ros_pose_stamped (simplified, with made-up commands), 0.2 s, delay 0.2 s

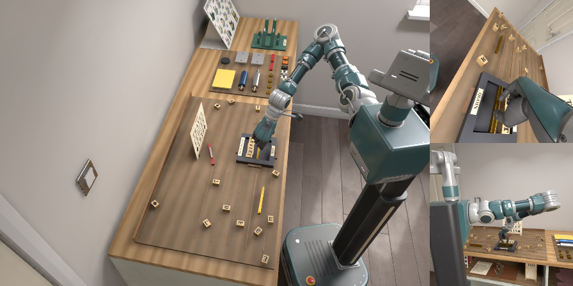R 341 -287 923, 6 -19 -98, 61 78 -12, 11, tips 15 28 124, 15 65 125, 6 43 74, -10 40 65, -21 39 59. Base. Camera 669 630 2030, -8 -65 -75, -99 15 -2
pose: {position: {x: 0.3415, y: -0.2866, z: 0.9234}, orientation: {x: 0.317, y: 0.943, z: -0.084, w: 0.058}}
gripper: {position: 0.0109}
thumb: {thumb_x: 0.0148, thumb_y: 0.0284, thumb_z: 0.1243}
index: {index_x: 0.0153, index_y: 0.0652, index_z: 0.1254}
middle: {middle_x: 0.0063, middle_y: 0.0435, middle_z: 0.0742}
ring: {ring_x: -0.0096, ring_y: 0.0404, ring_z: 0.0654}
little: {little_x: -0.0213, little_y: 0.0394, little_z: 0.0590}
base: {forward: 0.0000, left: 0.0000, turn_left: 0.000}

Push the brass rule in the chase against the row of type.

pose: {position: {x: 0.3384, y: -0.2870, z: 0.9105}, orientation: {x: 0.176, y: 0.977, z: -0.019, w: 0.117}}
gripper: {position: 0.0113}
thumb: {thumb_x: 0.0148, thumb_y: 0.0283, thumb_z: 0.1240}
index: {index_x: 0.0146, index_y: 0.0656, index_z: 0.1252}
middle: {middle_x: 0.0063, middle_y: 0.0436, middle_z: 0.0744}
ring: {ring_x: -0.0096, ring_y: 0.0401, ring_z: 0.0653}
little: {little_x: -0.0210, little_y: 0.0392, little_z: 0.0591}
base: {forward: 0.0000, left: -0.0003, turn_left: 0.000}
